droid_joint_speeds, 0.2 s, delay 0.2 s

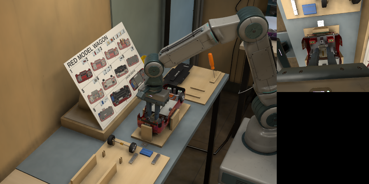R joints -31 14 -4 108 2 57 -63, 456 208 97, 1 1 -100, 100 0 1, 21. Torso joints 369. Camera -48 1219 983, 40 -72 -57, -88 -48 -2

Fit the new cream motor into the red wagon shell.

[-0.02, 0.00, 0.00, -0.04, -0.04, 0.06, 0.04, 1.00, 0.000]
